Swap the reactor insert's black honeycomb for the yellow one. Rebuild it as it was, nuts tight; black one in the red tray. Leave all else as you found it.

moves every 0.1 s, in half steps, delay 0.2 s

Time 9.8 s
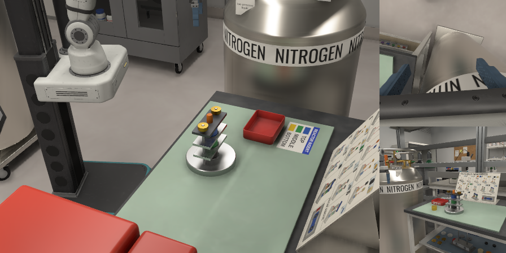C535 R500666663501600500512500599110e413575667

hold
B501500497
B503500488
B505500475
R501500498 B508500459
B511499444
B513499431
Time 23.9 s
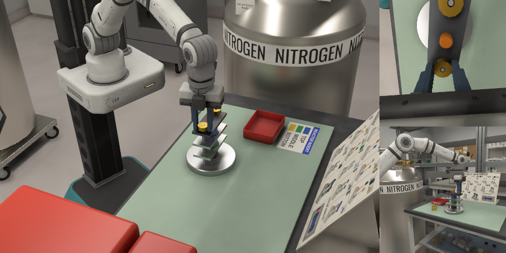C535 R501684514500600500600500495029e451603590

R499498502501390498500
R498498501501388498500
R498496501501388498500
R498496501502388501500
R498496501502390501500
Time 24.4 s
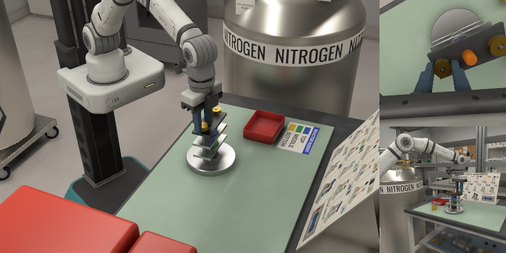C535 R501684514500600499554500584029e451603590

R498496501501390498500
R498496501501388498500
R496496501500388500500
R496496499500390500500
R496496499500390500500
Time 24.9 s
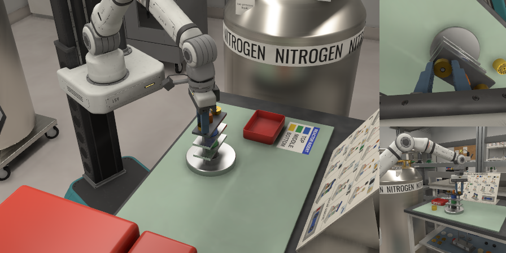C535 R501684515500600500455500589029e451603590

R498496499500388500500
R498496499500388500500
R498496499500390500500
R498494499500396500500
R498494499501408498500
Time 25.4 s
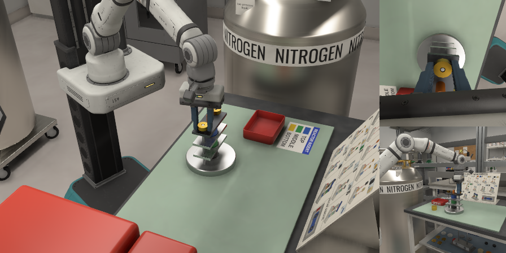C535 R501684515500600500400500507029e451603590

R498494499501444498500
R498494499500480500500
hold
hold
R498496499500528500510
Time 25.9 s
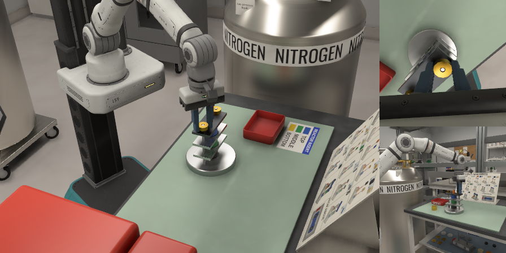C535 R501684515500600500407500463028e451603590

R498496499500558500508
R498496499500584500500
R500500500500602500500
R500502500499610502500
R499500502499612502500
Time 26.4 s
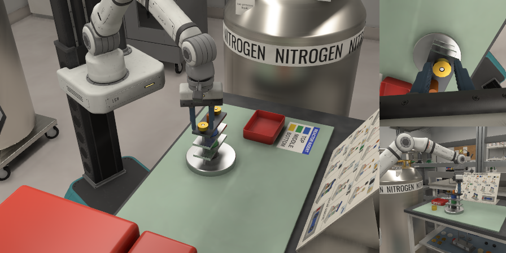C535 R501684514500600500402500520036e451603590

R499500502500612500500
R500500500500610500500
R500500500499610502500
R500500500499612502500
R499500502500612500500
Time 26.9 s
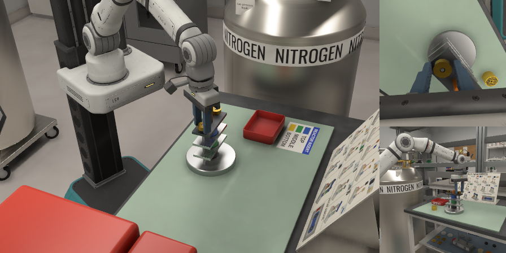C535 R501684514500600500458500591036e451603590

R500500500500610500500
R500500500500610500500
R500500500500612500500
R499498502500612500500
R500500500500612500500
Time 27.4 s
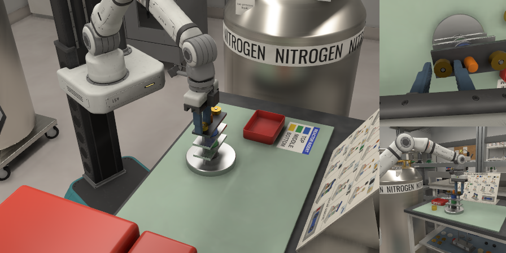C535 R501684515500600500566500575036e451603590

R500500500499610502500
R500500500499610502500
R500500500500612500500
R500500500500612500500
R498500499500610500500
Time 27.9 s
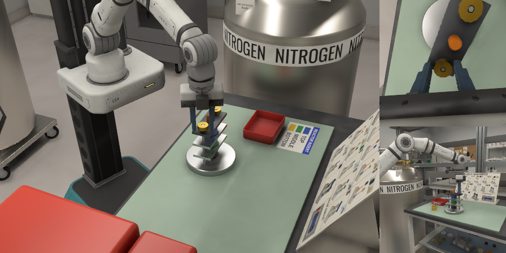C535 R501684515500600500598500481036e451603590

R499500502500610500500
R499498502500612500500
R500500500500612500500
R500500500499612502500
R500500500499608502500
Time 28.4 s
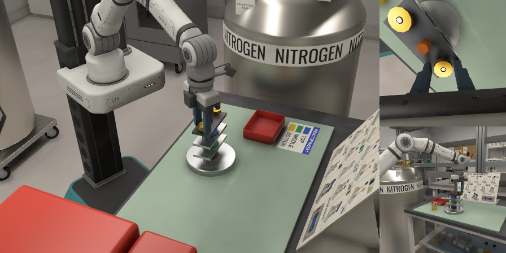C535 R501684515500600500542500409036e451603590

R500500500500592500500
R500500500500568500480
R498500499500524500500
R500498500500480500500
R500498500500436500500
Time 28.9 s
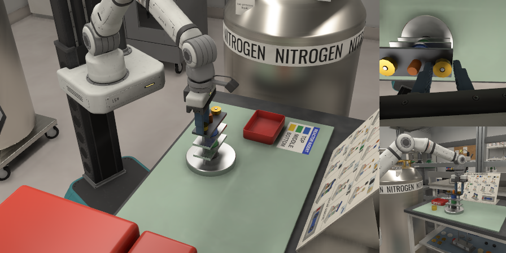C535 R501684515500600500465500406030e451603589

R500498500498404499500
R500498500501390498500
R500498500501388498500
R500498500501388498500
R499498502500388500500
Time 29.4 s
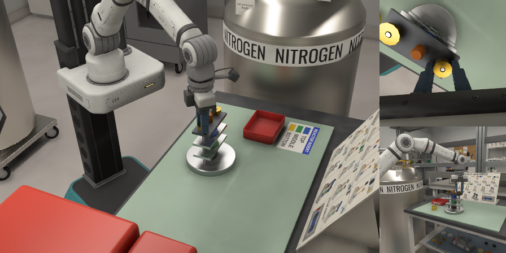C535 R501684514500600500546500411029e451603590

R499498502501390498500
R499496502501390498500
R499496502501388498500
R498496501501388498500
R498496501501388498500
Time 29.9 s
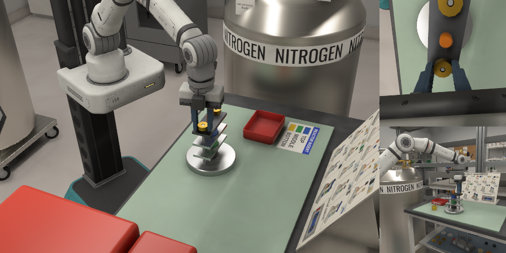C535 R501684514500600500599500484029e451603590

R498496501501388498500
R498496501501390498500
R498496501500390500500
R498496501502388501500
R498496501502388501500
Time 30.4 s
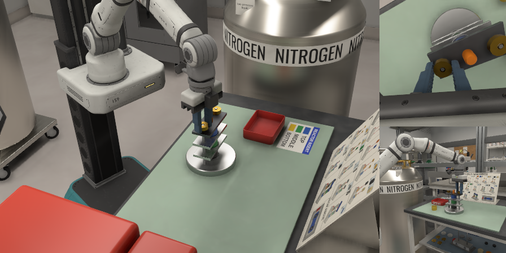C535 R501684514500600499563500577029e451603590

R498496501501388498500
R496496501501390498500
R496496501502390501500
R496494501500388500500
R496494499500388500500
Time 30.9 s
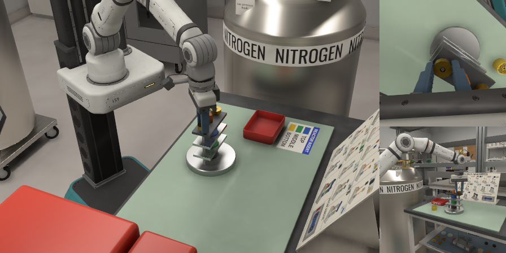C535 R501684515500600500455500590029e451603590

R496494499500388500500
R498494499500390500500
R498494499500390500500
R498494499501396498500
R498494499501408498500
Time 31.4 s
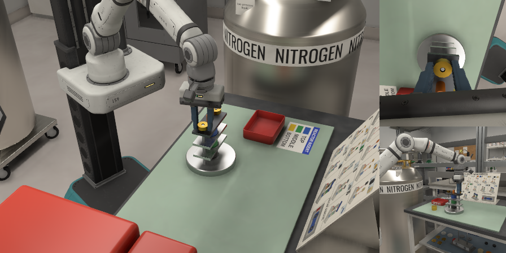C535 R501684515500600500400500507029e451603590

R498494499500444500500
R498494499500480500500
hold
hold
R498494499500528500510
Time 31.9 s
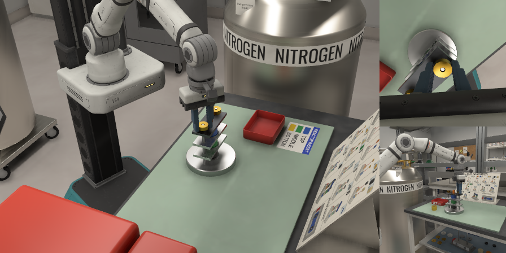C535 R501684515500600500407500463029e451603590

R498494499500558500507
R498494499500584500500
R498496499500604500500
R500502500500610500500
R500502500499610502500
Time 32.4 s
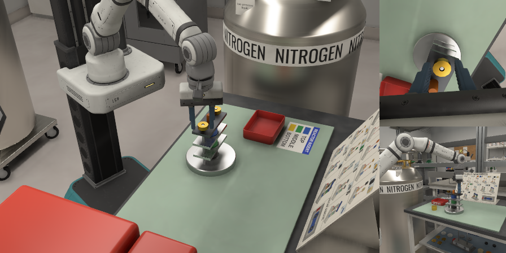C535 R501683515500600500402500521036e451603590

R499500502499612502500
R501500502500612500500
R500500500500612500500
R500500500500610500500
R500500500500610500500
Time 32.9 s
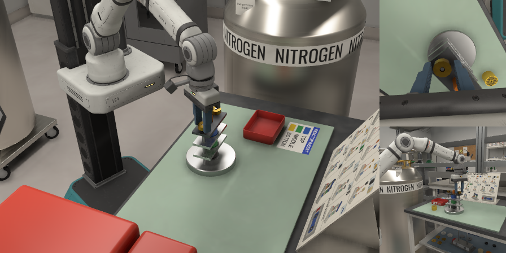C535 R501683515500600500459500591036e451603590

R499500502502612501500
R500500500501612502500
R500500500499610502500
R500500500500610500500
R499500502500612500500
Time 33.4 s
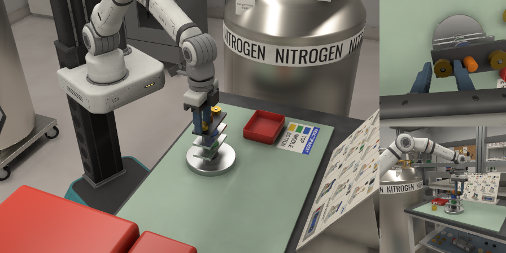C535 R501684514500600500566500575036e451603590

R498500499499612502500
R500500500499610502500
R500500500500610500500
R500500500500612500500
R500500500500612500500
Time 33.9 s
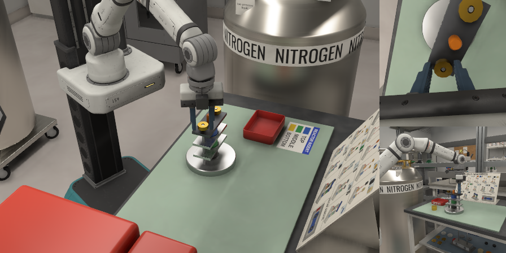C535 R501684515500600500598500481036e451603590

R500500500499612502500
R500500500499610502500
R500500500500610500500
R499498502498612499500
R498498501499608502500
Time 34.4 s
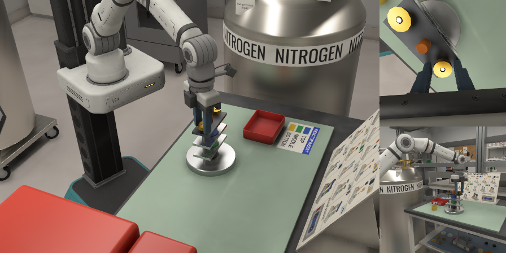C535 R501684514500600500543500410036e452603589

R500500500499592502500
R501502498500570500480
R500500500500526500500
R499498502500478500500
R500498500500434500500
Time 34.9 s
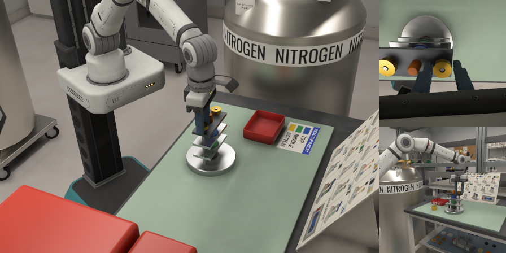C535 R501684515500600500465500406030e451603589

R500498500501404498500
R500498500501390498500
R500496500501388498500
R499496502501390498500
R499496502501390498500
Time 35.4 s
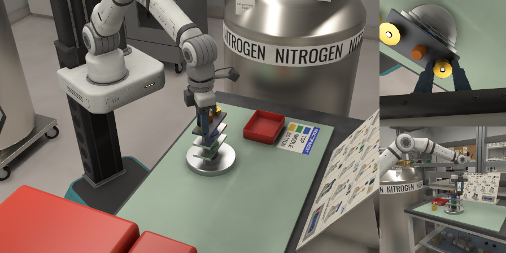C535 R501684514500600500546500411029e451603589

R499496502500388500500
R499496502500388500500
R499496502501388498500
R498496501501388498500
R498496501501390498500
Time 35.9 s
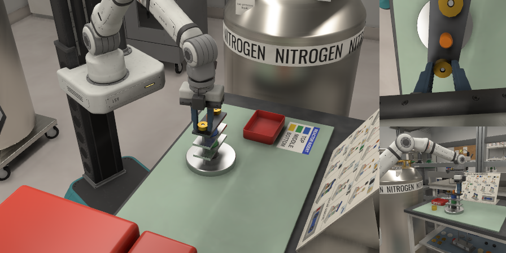C535 R501684514500600500600500495029e451603590

R498496501500390500500
R498496501500388500500
R498496501501388498500
R498496501502388499500
R498496501502390501500
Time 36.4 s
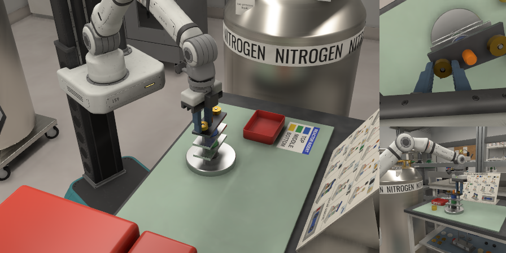C535 R501684514500600499554500584029e451603590

R498494501500390500500
R498494501501388498500
R498494501501388498500
R498494501500388500500
R498494499500388500500
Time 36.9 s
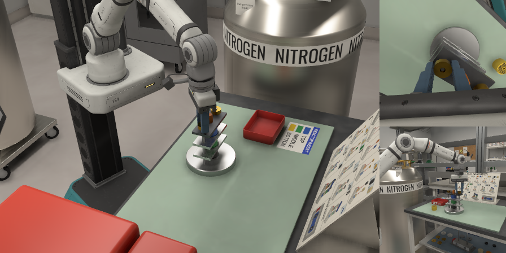C535 R501684515500600500465500594029e451603590

R498494499500390500500
R498494499500390500500
R498494499501390498500
R498494499501394498500
R498494499500408500500
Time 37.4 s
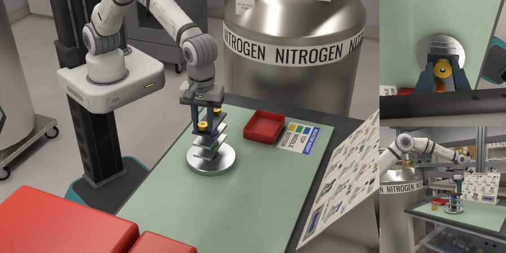C535 R501684515500600500400500507029e451603590

R498494499500444500500
hold
hold
hold
R498494499500528500510
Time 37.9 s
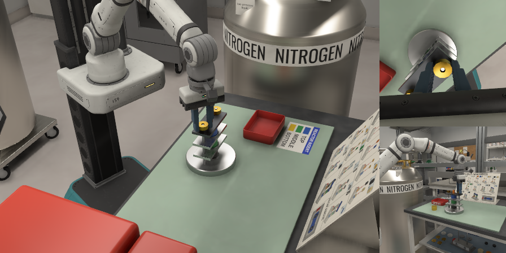C535 R501684515500600500407500463029e451603590

R498494499500558500507
R498494499500584500500
R499502502499600502500
R501502502499608502500
R501500502500610500500
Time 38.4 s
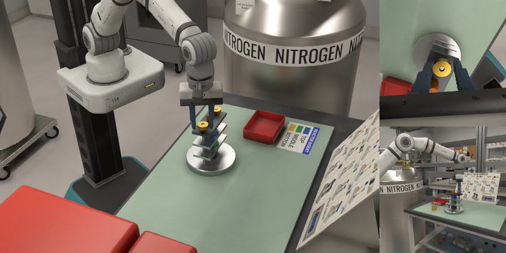C535 R501683514500600500402500520036e451603590

R500500500500610500500
R498500499499610502500
R500500500499610502500
R500500500500610500500
R500500500500610500500
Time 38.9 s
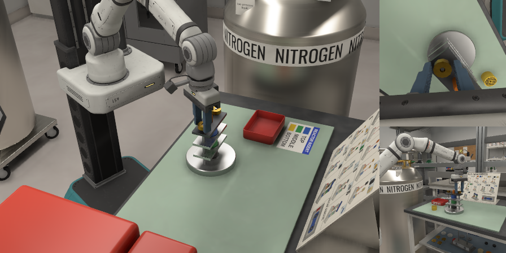C535 R501683515500600500467500594036e451603590

R500500500499610502500
R499500502499610502500
R499500502500610500500
R500500500500610500500
R500500500500610500500
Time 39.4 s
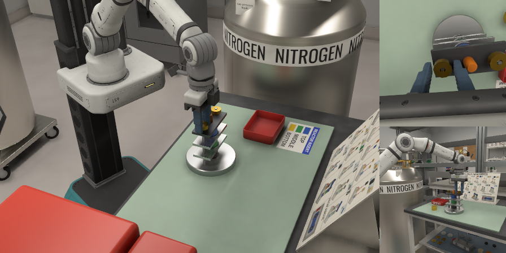C535 R501683515500600500564500577036e451603590

R500500500500610500500
R500498500500610500500
R500500500500610500500
R500500500499610502500
R499500502499610502500
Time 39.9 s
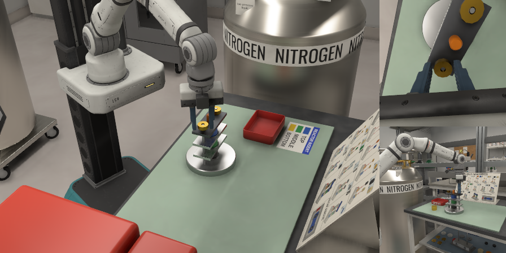C535 R501683515500600500600500495036e451603590

R499500502500610500500
R500500500500610500500
R498500499500610500500
R500500500500610500500
R500498500500610500500
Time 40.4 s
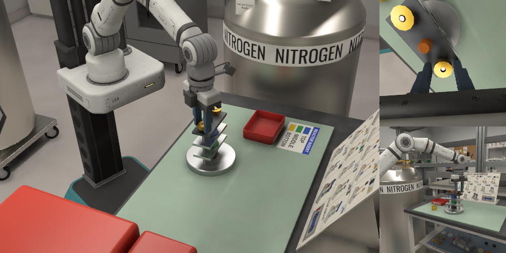C535 R501684515500600500537500407036e451603590

R500500500499610502500
R500500500499608502500
R500500500500592500500
R500498500500568500480
R498500499500526500500
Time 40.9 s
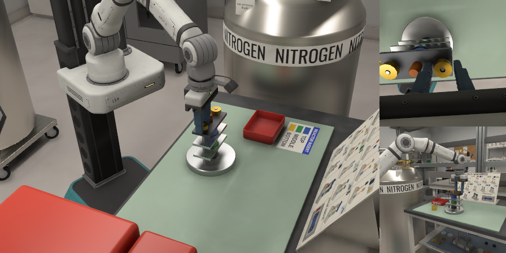C535 R501684515500600500444500417036e451603590

R500500500500480500500
R500500500500436500500
R500500500500406500500
R500498500500394500500
R500498500501392498500
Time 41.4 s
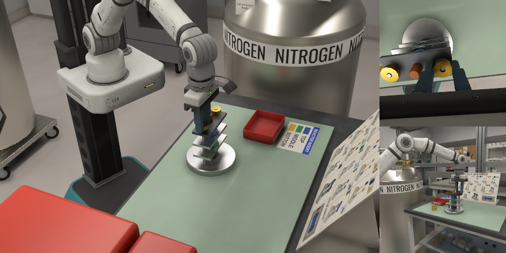C535 R501684515500600500469500405029e452603589

R500498500501392498500
R499498502501394498500
R499498502501394498500
R499498502501392498500
R499498502501392498500
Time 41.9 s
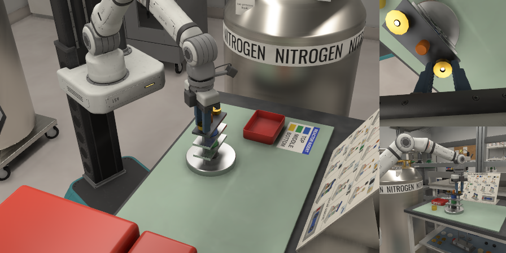C535 R501684515500600500564500423029e451603590

R499498502501392498500
R499498502501392498500
R499498502501392498500
R499498502501392498500
R499498502501392498500
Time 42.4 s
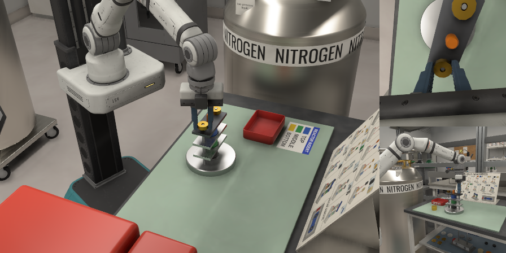C535 R501684514500600500599500513029e451603590

R498498501502392499500
R498496501502392499500
R498496501501394498500
R498496501501394498500
R498496501502392501500
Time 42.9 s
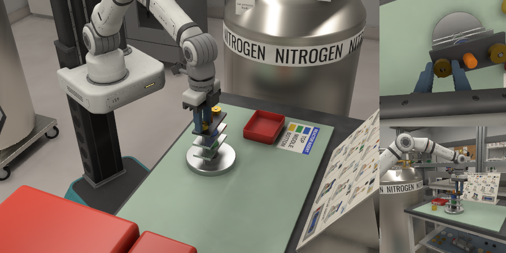C535 R501684515500600500551500586029e451603590

R498496501500392500500
R498496501501392498500
R498496501502392501500
R498496501500392500500
R498496501500392500500
